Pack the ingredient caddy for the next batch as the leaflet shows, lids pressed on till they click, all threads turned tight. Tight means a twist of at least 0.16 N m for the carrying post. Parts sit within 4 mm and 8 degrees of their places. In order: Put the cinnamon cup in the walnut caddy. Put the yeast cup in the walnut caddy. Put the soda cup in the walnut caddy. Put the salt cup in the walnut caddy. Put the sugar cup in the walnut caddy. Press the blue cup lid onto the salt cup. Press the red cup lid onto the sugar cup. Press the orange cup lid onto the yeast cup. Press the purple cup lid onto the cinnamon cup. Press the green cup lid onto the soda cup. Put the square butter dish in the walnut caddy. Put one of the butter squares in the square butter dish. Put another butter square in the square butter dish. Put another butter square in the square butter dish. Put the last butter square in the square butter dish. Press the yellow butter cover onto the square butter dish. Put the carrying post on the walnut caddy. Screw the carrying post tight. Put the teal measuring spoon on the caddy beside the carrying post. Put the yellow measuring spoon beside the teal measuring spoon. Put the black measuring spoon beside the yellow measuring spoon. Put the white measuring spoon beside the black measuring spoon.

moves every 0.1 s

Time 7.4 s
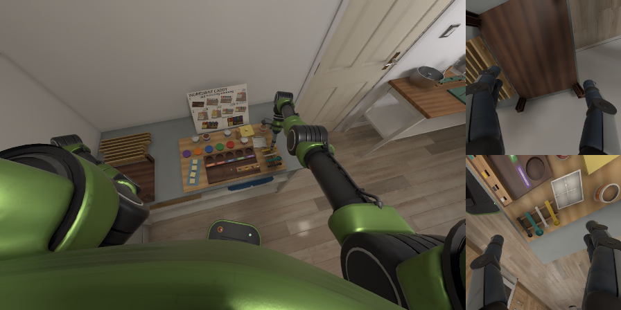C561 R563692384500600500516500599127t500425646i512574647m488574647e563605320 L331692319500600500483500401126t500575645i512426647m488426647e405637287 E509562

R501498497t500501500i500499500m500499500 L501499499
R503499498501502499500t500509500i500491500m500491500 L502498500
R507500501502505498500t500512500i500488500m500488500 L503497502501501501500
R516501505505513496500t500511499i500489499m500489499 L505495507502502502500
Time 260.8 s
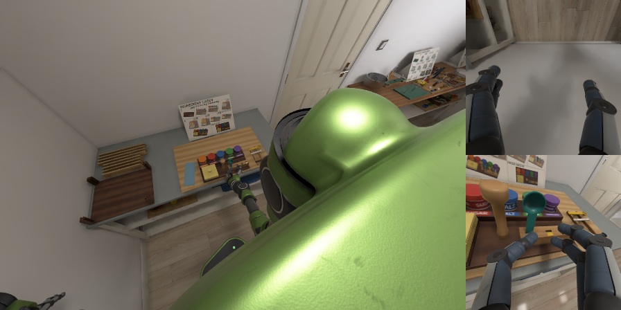C555 R508734384508538592595468505025t500483646i512531647m488518646e538657268 L344697207486599502525505403126t500575645i512426647m488426647e431654207 E455555

R535492491476519515500
R538492492474520516500
R543491493472523517500
R541490500471524518500
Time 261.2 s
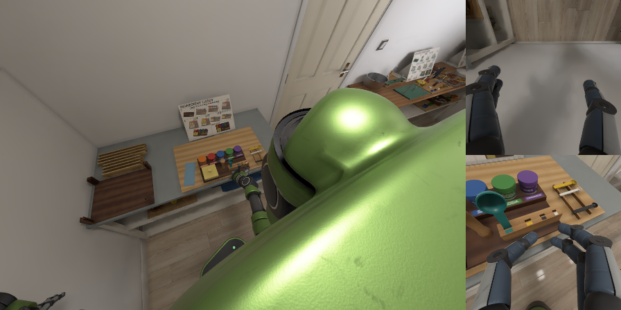C555 R519732382516564575599485491025t500483646i512531647m488518646e537656261 L344697207486599502525505403126t500575645i512426647m488426647e431654207 E455555

R530489509472523517500
R512489521472522517500
R493490532470523518500
R479491538467525519500
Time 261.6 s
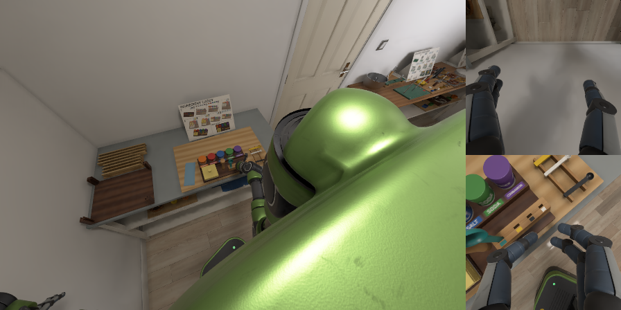C555 R523729388516587546595498469025t500483646i512531647m488518646e535657271 L344697207486599502525505403126t500575645i512426647m488426647e431654208 E455555

R471493541466526521500
R468495540466526521500
R469501537467526520500
R475506530471522518500
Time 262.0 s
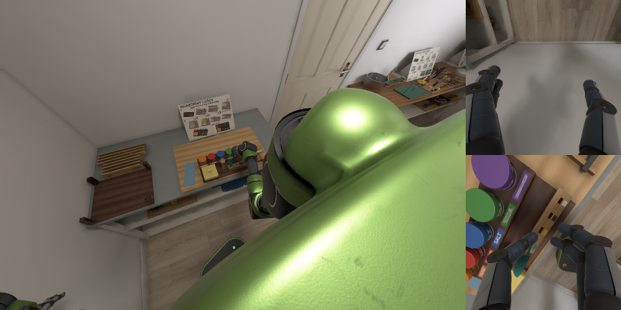C555 R513729399503600508582502443025t500483646i512531647m488518646e533656297 L344697206486599502525505403126t500575645i512426647m488426647e431654207 E455555

R484511519479517514500
R492511509487510509500
hold
R499503500497502502500
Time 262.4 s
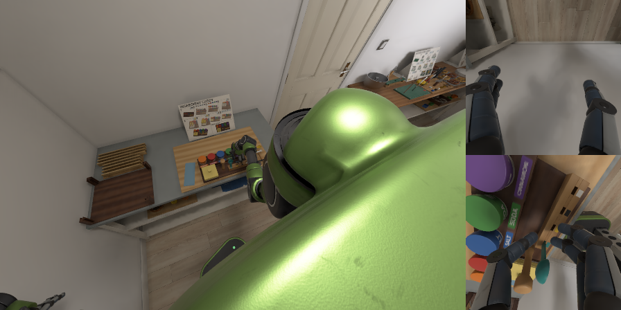C555 R509732403493599492575500434025t500483646i512531647m488518646e532652312 L344697206486599502525505403126t500575645i512426647m488426647e431654207 E455555

R500500499
hold
hold
hold
L501500499
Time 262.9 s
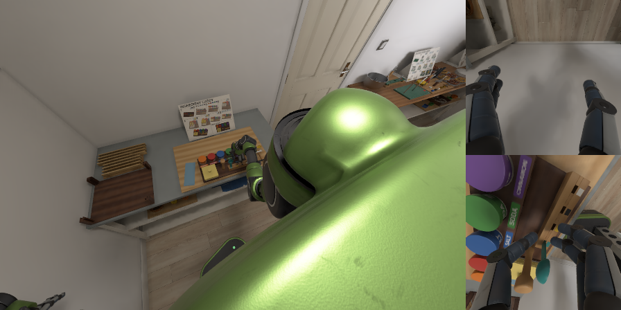C555 R509733403493599491575500433025t500483646i512531647m488518646e532651313 L344697206486599502525505403126t500575645i512426647m488426647e431654207 E455555

L501502499
R501499499e500506498 L501505499e499505500
Re500511497 L501508499e499509500
R501499499e500515496 L501511499e499513500
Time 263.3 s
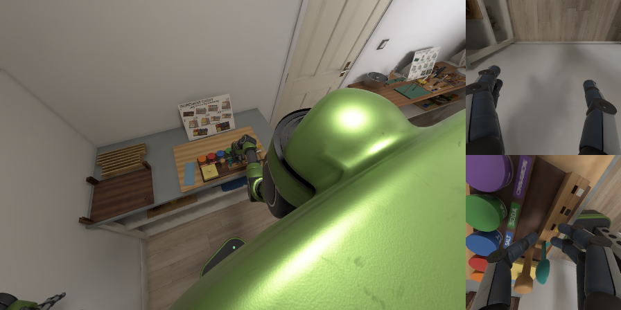C555 R509731403492599492575500433025t500483646i512531647m488518646e532651313 L344697206486599502525505403126t500575645i512426647m488426647e431653207 E455555

Re500516496 L500513499e499514500
Re500518496 L500516499e499516500
Re500521496 L500518499e499519500
Re500523496 L501521499e499521500
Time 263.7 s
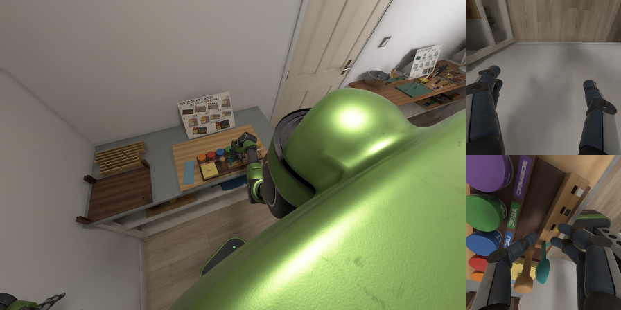C555 R509725403493599492575500433025t500483646i512531647m488518646e533651311 L344697206486599502525505403126t500575645i512426647m488426647e431653207 E455555

Re500525496 L501522499e499523500
Re500526497 L501524500e499525500
Re500528497 L501526500e499526500
R500498499500500500500e500528498 L500527500e499527500
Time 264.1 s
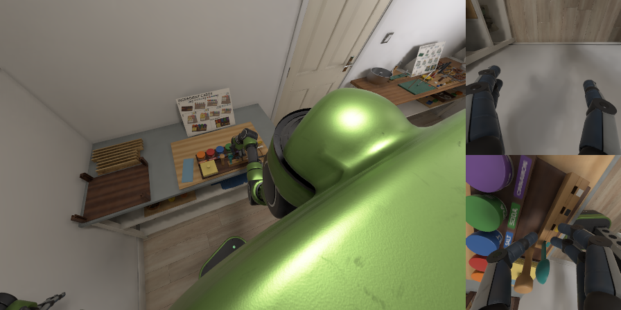C555 R509717403493599492575500433025t500483646i512531647m488518646e533652310 L344697206486599502525505403126t500575645i512426647m488426647e431653207 E455555

Re500528499 L500529499e499527500
Re500528500 L500529499e499527500
Re500528501 L501530499e500528500
Re500528501 L501530499e500528500
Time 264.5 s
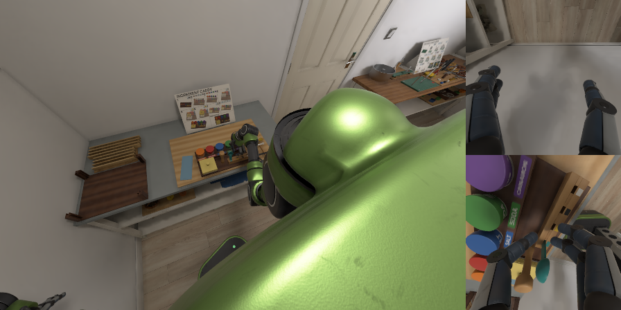C555 R509708403493599492575500433025t500483646i512531647m488518646e533652309 L344698206486599502525505403126t500575645i512426647m488426647e431653207 E455555

R501500500e500527502 L501530499e500528500
Re500527503 L501529499e500528500
Re500527504 L501529499e499528500
Re500527504 L501528499e499528500
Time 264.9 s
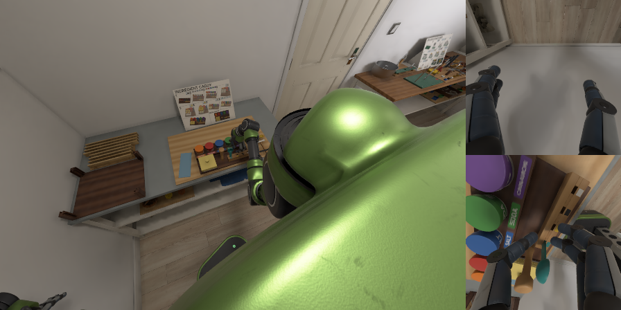C555 R509699403493599492575500433025t500483646i512531647m488518646e533652310 L344698206486599502525505403126t500575645i512426647m488426647e431653207 E455555

Re499527504 L501526499e499528500
Re499526505 L500524499e499528500
Re499526506 L500523499e498528500
Re499524506 L500521500e498525500
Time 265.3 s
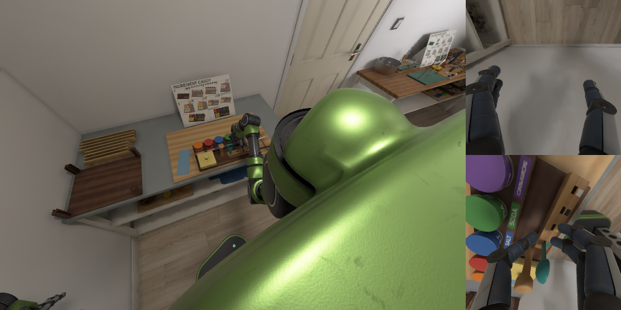C555 R509690403493599492575500433025t500483646i512531647m488518646e533651311 L344697206486599502525505403126t500575645i512426647m488426647e431653207 E455555

Re499520506 L501519500e499522500
Re499516505 L501516500e499517500
Re499513504 L501514499e499514500
L500511499e499511500
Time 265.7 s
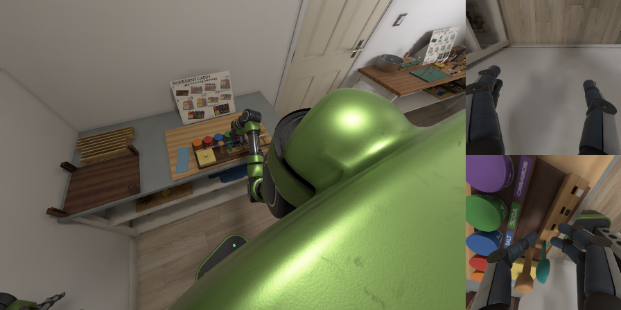C555 R509684403493599492575500433025t500483646i512531647m488518646e532651312 L344697206486599502525505403126t500575645i512426647m488426647e431654207 E455555

R501501499 L500508499e499508500
L500505499e499505500
hold
R500500499
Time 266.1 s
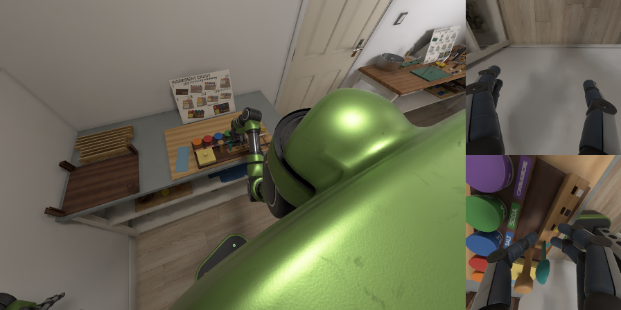C555 R509683403493599492575500433025t500483646i512531647m488518646e532652313 L344697206486599502525505403126t500575645i512426647m488426647e431654207 E455555

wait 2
R505496504
R512494511
R526498525
R538504538
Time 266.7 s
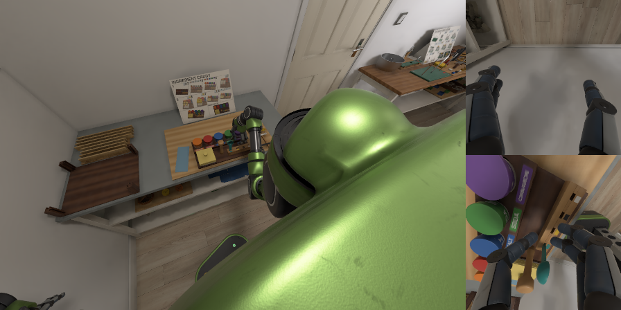C555 R512681406493599492575500433025t500483646i512531647m488518646e533650316 L344697206486599502525505403126t500575645i512426647m488426647e431654207 E455555

R550511549
R556513556
R559515558
R559514559
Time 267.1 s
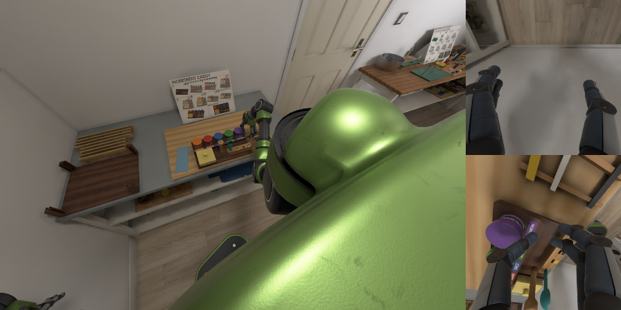C555 R528686423492599491575500433025t500483646i512531647m488518646e539643331 L344697206486599502525505403126t500575645i512426647m488426647e431654207 E455555

R557514556
R552514551
R539513537
R526512523
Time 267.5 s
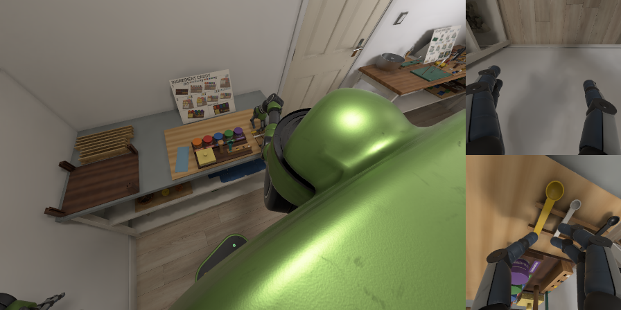C555 R545691440492599491575500433025t500483646i512531647m488518646e547627348 L344697206486599502525505403126t500575645i512426647m488426647e431654207 E455555

R513508511
R505504504
hold
hold
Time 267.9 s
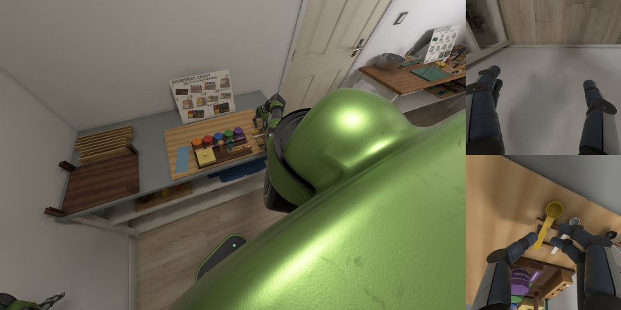C555 R549693443492599491575500433025t500483646i512531647m488518646e549622352 L344697206486599502525505403126t500575645i512426647m488426647e431654207 E455555

hold
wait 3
R499498498
hold
hold
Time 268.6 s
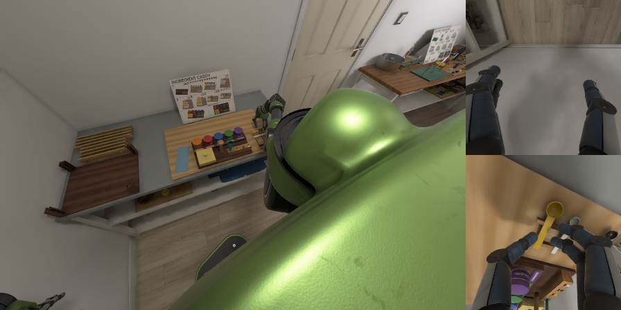C555 R548693443493599492575500433025t500483646i512531647m488518646e549622352 L344697206486599502525505403126t500575645i512426647m488426647e431654207 E455555

hold
R500505498500500501500
R500511498501500502500
R500516498
R500517498
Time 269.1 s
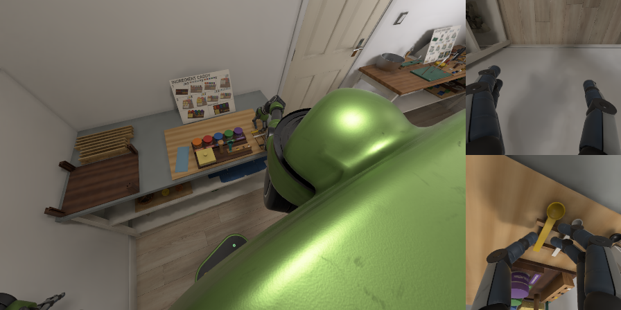C555 R548696443491599492575501433025t500483646i512531647m488518646e550621353 L344697206486599502525505403126t500575645i512426647m488426647e431654207 E455555

R500512498
R500507498
R500502499500500500500
hold
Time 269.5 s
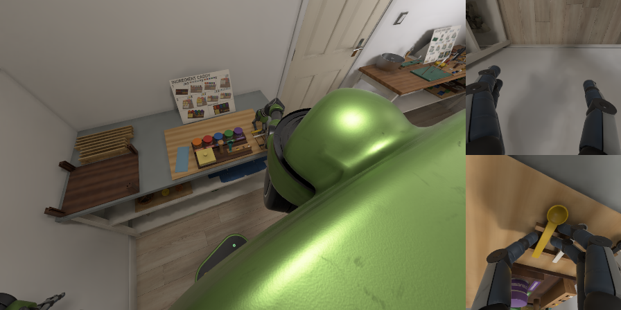C555 R548699443491599492575502433025t500483646i512531647m488518646e550620354 L344697206486599502525505403126t500575645i512426647m488426647e431654207 E455555

Rm500500501
hold
Rm500501502
Rt500507500i500499500m500492500
Rm500492501
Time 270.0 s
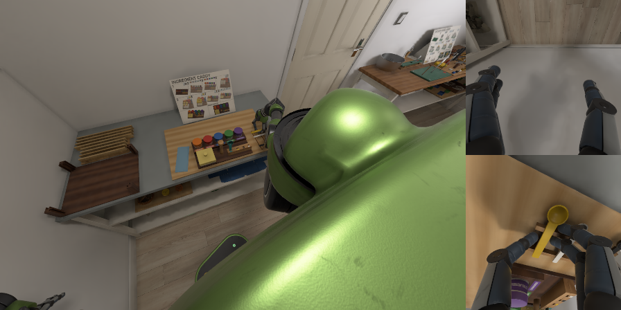C555 R548699443491599492575501433023t500484646i512531647m488516648e550619354 L344697206486599502525505403126t500575645i512426647m488426647e431654207 E455555

Rt500505500m500491500
Rt500504500m500493499
Rt500505499m500492496
Rt500507498m500496497
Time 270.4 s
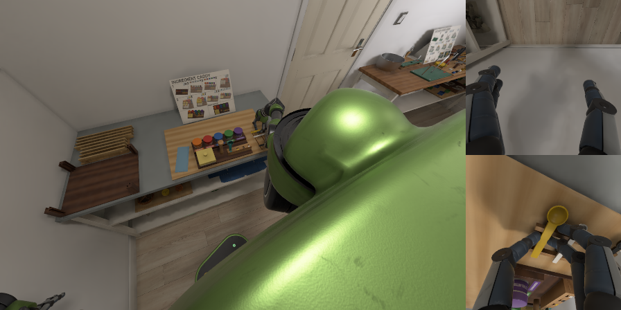C555 R548699443491599492575502433017t500487647i512530647m488512648e550619354 L344697206486599502525505403126t500575645i512426647m488426647e431654207 E455555

Rt500509496m500499497
Rt500510495
Rt500508495m500496497
hold
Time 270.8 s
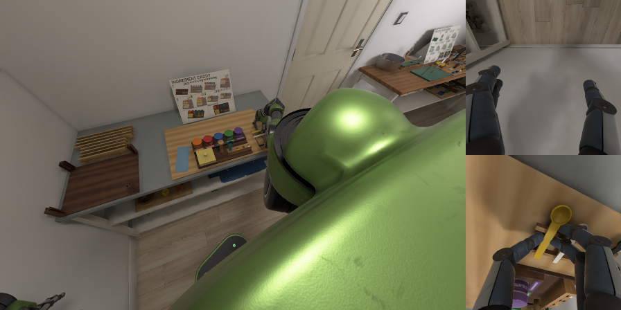C555 R548700443491599492575502433014t500492644i512530647m488516647e550619354 L344697206486599502525505403126t500575645i512426647m488426647e431654207 E455555

hold
hold
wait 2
R500492498
R500484498502498499500
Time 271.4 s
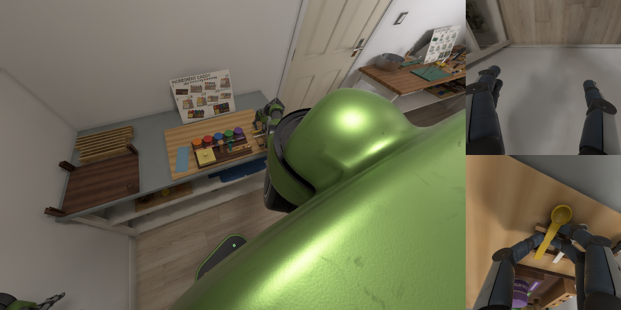C555 R548699443491599492575501433014t500493643i512530647m488517647e550620354 L344697206486599502525505403126t500575645i512426647m488426647e431654207 E455555

R500473497508494496500
R499466495514489493500
R499460489520485491500
R498455481525481489500
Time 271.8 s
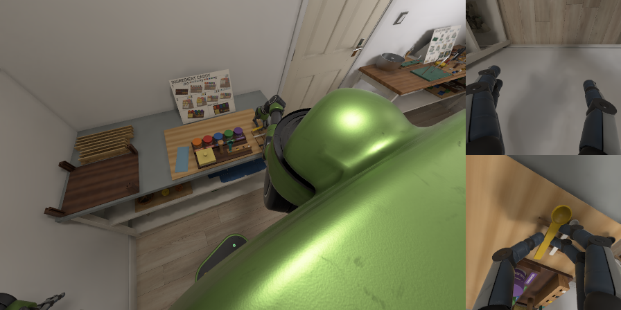C555 R548690442497600504581505441014t500493643i512530647m488517647e547630345 L344697206486599502525505403126t500575645i512426647m488426647e431654207 E455555

R498453471529478487500
R498459458531475485500
R497469446533474484500
R496482437534473484500
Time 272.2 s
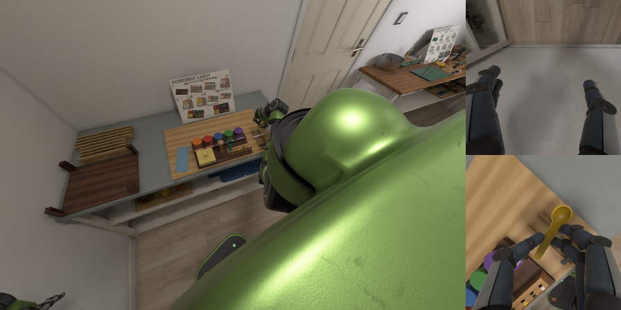C555 R548677432507593537594507466014t500493643i512530647m488517647e544647323 L344697206486599502525505403126t500575645i512426647m488426647e431654207 E455555

R492492433535473484500
R485499434535473484500
R476502438535473484500
R465503446535473484500
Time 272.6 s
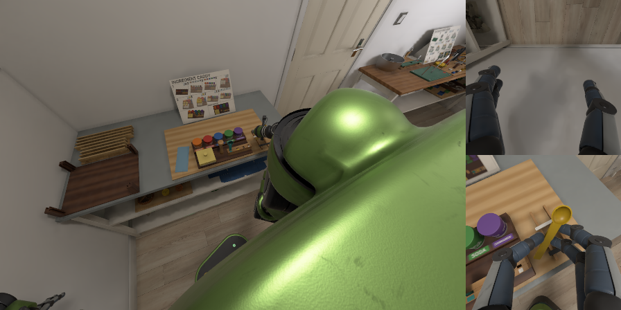C555 R544675413505570571600496496014t500493643i512530647m488517647e537657292 L344697206486599502525505403126t500575645i512426647m488426647e431654207 E455555

R455503455535473484500
R447503465535474484500
R443504473534474485500
R444504479533475485500
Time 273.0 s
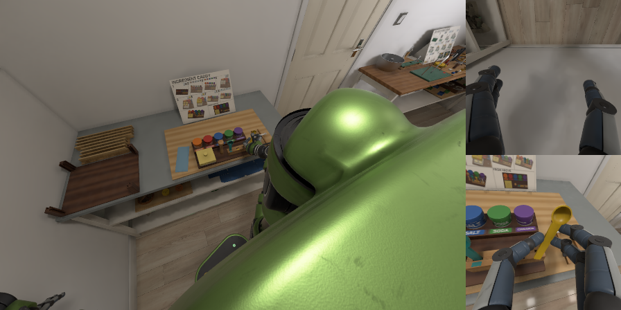C555 R528675401491538592595475520014t500493643i512530647m488517647e532657269 L344697207486599502525505403126t500575645i512426647m488426647e431654207 E455555

R448505483531476486500
R460506488524481489500
R473507492516487493500
R486506495509493497500
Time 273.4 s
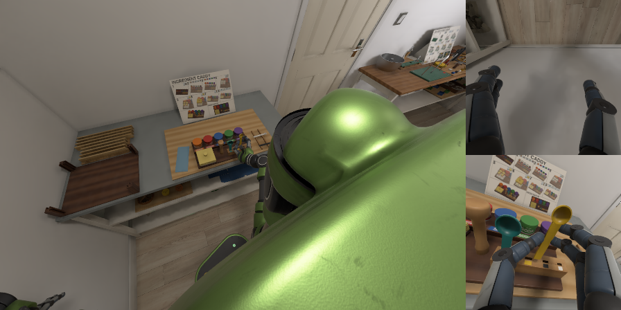C555 R513676397473514595584455530014t500493643i512530647m488517647e533656263 L344697207486599502525505403126t500575645i512426647m488426647e431654207 E455555

R494504498
R499503499
hold
hold
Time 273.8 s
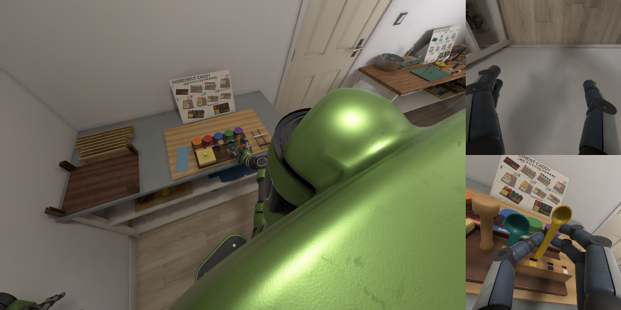C555 R511678396471510595583454531014t500493643i512530647m488517647e533656263 L344697207486599502525505403126t500575645i512426647m488426647e431654207 E455555

hold
hold
hold
R502501500
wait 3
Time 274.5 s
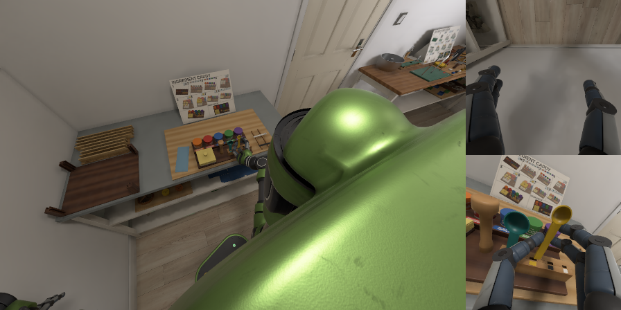C555 R511678396471510595583454531014t500493643i512530647m488517647e533656263 L344697207486599502525505403126t500575645i512426647m488426647e431654207 E455555

hold
R500500500500502500500
R499501500501505500500
R497503501502509499500
R495505501502512499500
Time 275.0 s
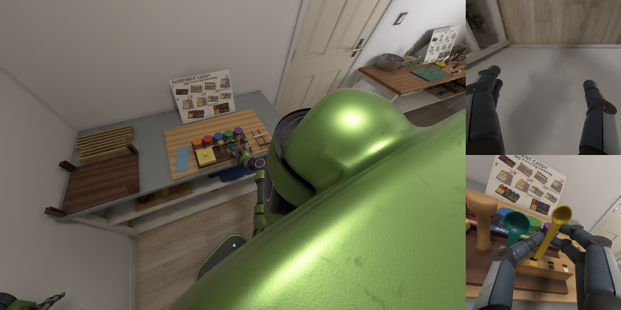C555 R511679397476509597585453525014t500493643i512530647m488517647e533656262 L344697207486599502525505403126t500575645i512426647m488426647e431654207 E455555

R496505501502512499500
R497504500502509500500
R499504500501506500500
R500503500
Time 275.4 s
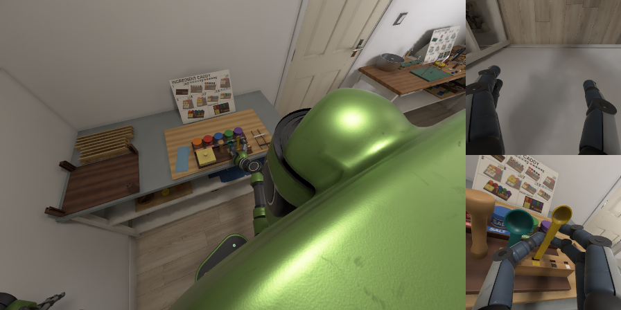C555 R510680397486508599586452516014t500493643i512530647m488517647e535655259 L344697207486599502525505403126t500575645i512426647m488426647e431654207 E455555

R501503500
R501503500
R501503499
R501503499
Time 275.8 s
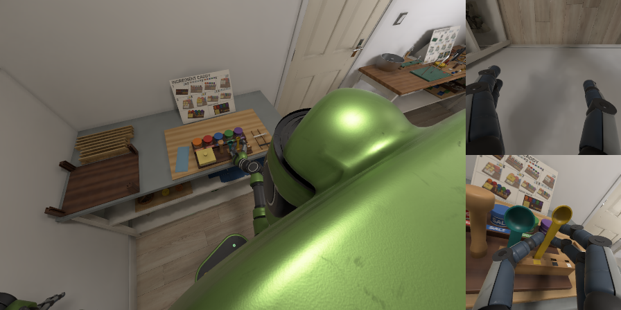C555 R510681397487508599587452515014t500493643i512531647m488517647e535655259 L344697207486599502525505403126t500575645i512426647m488426647e431654207 E455555

hold
hold
R501500500
hold
hold
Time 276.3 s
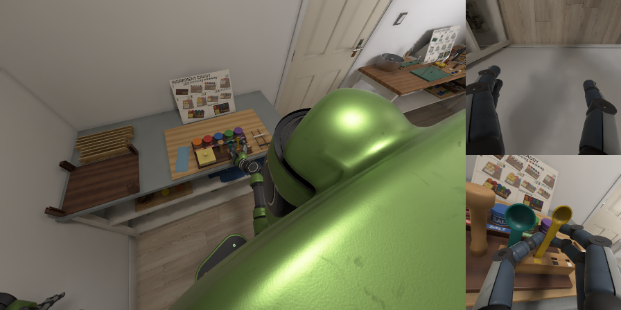C555 R510682397487508599586452515014t500493643i512531647m488517647e535655259 L344697207486599502525505403126t500575645i512426647m488426647e431654207 E455555

R501503500
R501507500
R501511500
R501513499
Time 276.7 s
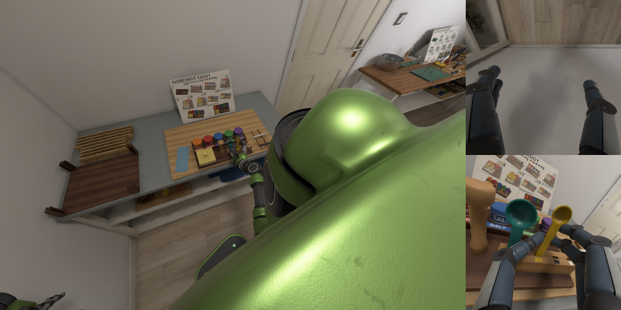C555 R510684397487508599586452515014t500493643i512531647m488517647e535655260 L344697207486599502525505403126t500575645i512426647m488426647e431654207 E455555

R501513499
R501512499
hold
hold
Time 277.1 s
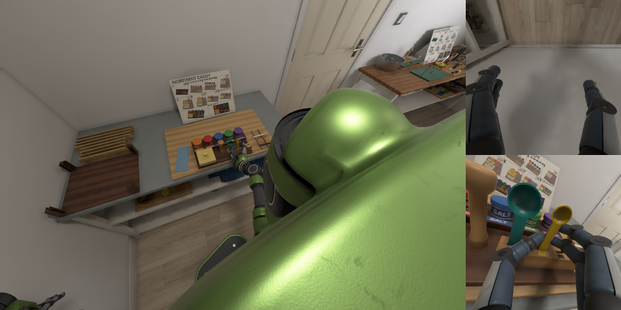C555 R510687397487508599587452515014t500493643i512531647m488517647e535655260 L344697207486599502525505403126t500575645i512426647m488426647e431654207 E455555

R501501500
hold
hold
Rt500492500i500509500m500502499
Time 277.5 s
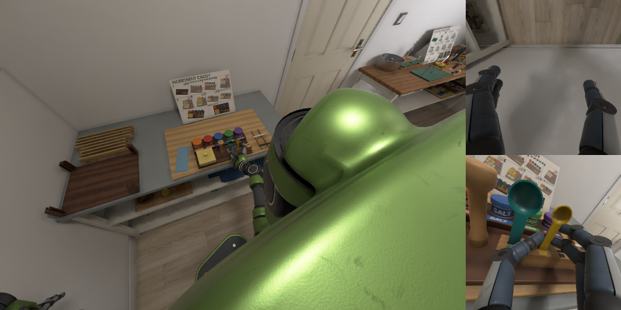C555 R510688397487508599586452515014t500493643i512531647m488517647e535655261 L344697207486599502525505403126t500575645i512426647m488426647e431654207 E455555

Rt500490500i500513500m500503499
Rt500490499i500509500m500503499
Rt500494500i500500499m500501500
Rt500497502i500496500
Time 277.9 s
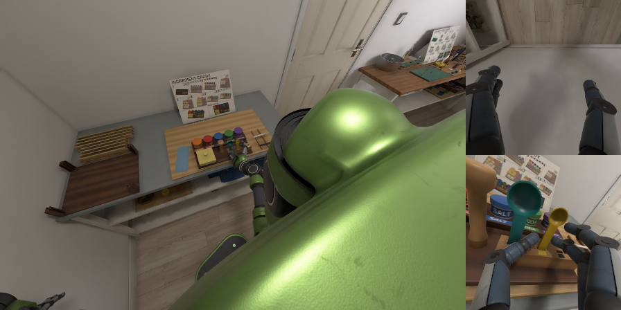C555 R510688397487508599587452515029t500484642i512540647m488519646e535655261 L344697207486599502525505403126t500575645i512426647m488426647e431654207 E455555

Rt500501503i500496500m500499501
Rt500506503
Rt500508502m500499500
Rt500510500i500499500
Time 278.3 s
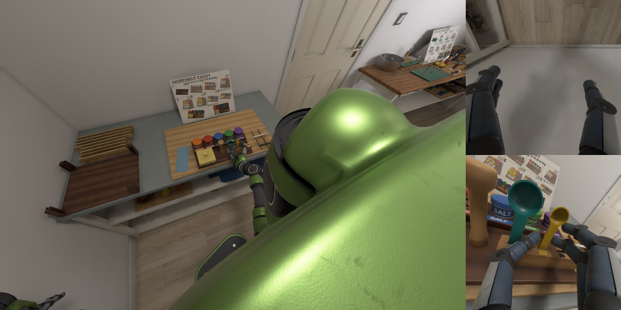C555 R510688397487508599586452515023t500488645i512536647m488519647e535655261 L344697207486599502525505403126t500575645i512426647m488426647e431654207 E455555

Rt500503499
Rt500497498m500499500
Rt500492497m500498500
Rt500493497m500497500
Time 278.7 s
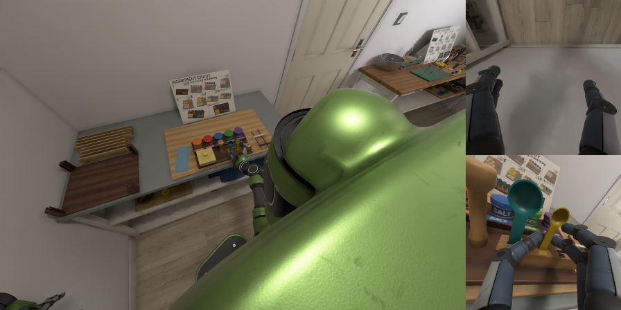C555 R510688397487508599586452515022t500488644i512536647m488518647e535655261 L344697207486599502525505403126t500575645i512426647m488426647e431654207 E455555

Rt500495500m500499500
Rt500497503
R501500499t500499504m500501500
R501498495t500502504
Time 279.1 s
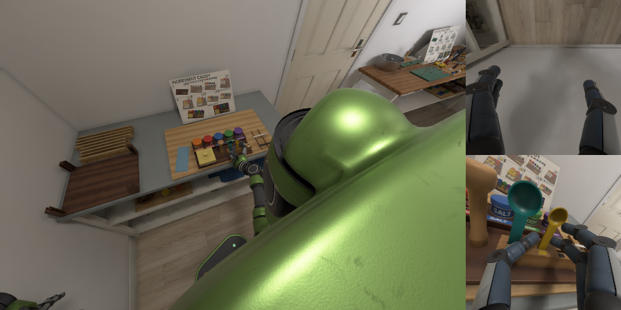C555 R510688397487508599587452515026t500484645i512536647m488517647e535655261 L344697207486599502525505403126t500575645i512426647m488426647e431654207 E455555

R503495490t500502503
R511493483t500502501
R522494478t500500499
R540497478t500499498
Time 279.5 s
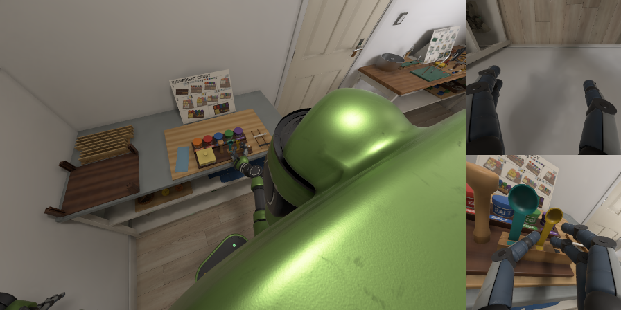C555 R513686392487508599586452516024t500486647i512536647m488518647e534654256 L344697206486599502525505403126t500575645i512426647m488426647e431654207 E455555

R556501480
R562504486
R558505492500501501500t500499500
R546504498495505504500
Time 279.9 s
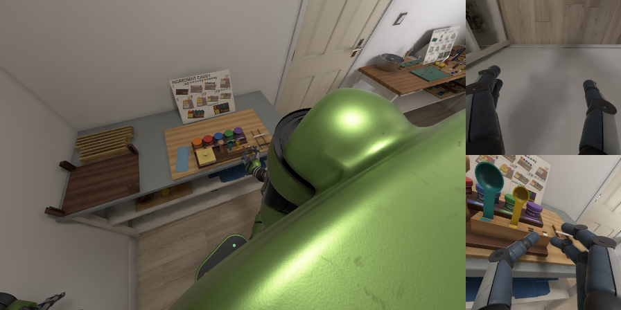C555 R530687387487508599586452516025t500485645i512536647m488518647e526654256 L344697207486599502525505403126t500575645i512426647m488426647e431654208 E455555

R534502501488509507500
R528500504479515512500
R526499507472520515500
R527499511468523518500
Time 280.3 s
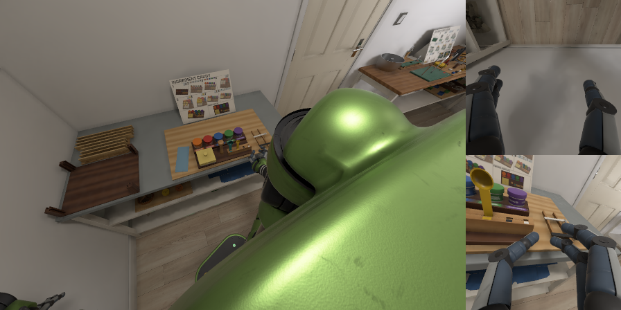C555 R540688388498526597593465512026t500485646i512536647m488518647e525654258 L344697207486599502525505403126t500575645i512426647m488426647e431654207 E455555

R527500515466525518500
R525500519466525519500
R523500523465525519500
R521500526465525520500
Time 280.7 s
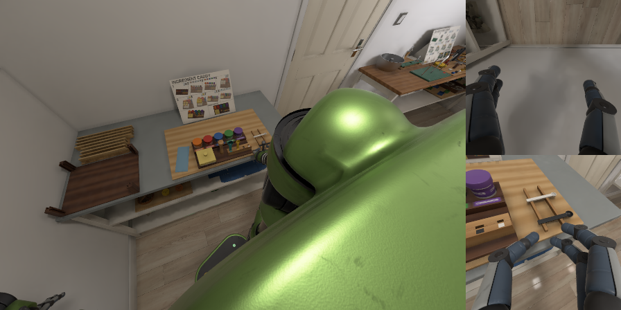C555 R549689394513560579599486495026t500485646i512536647m488518647e530657268 L344697207486599502525505403126t500575645i512426647m488426647e431654207 E455555

R518500528465526520500
R517500529465526519500
R516500530465525519500
R516500530465525519500
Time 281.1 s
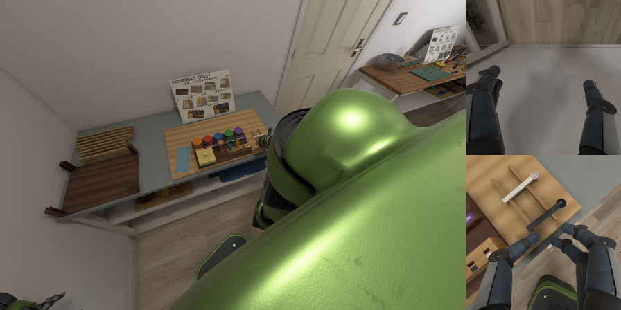C555 R554690402514588546595500470026t500485646i512536647m488518647e538657291 L344697206486599502525505403126t500575645i512426647m488426647e431654207 E455555

R516500530465525519500
R515501529467524518500
R514502526469522517500
R511504519476517514500
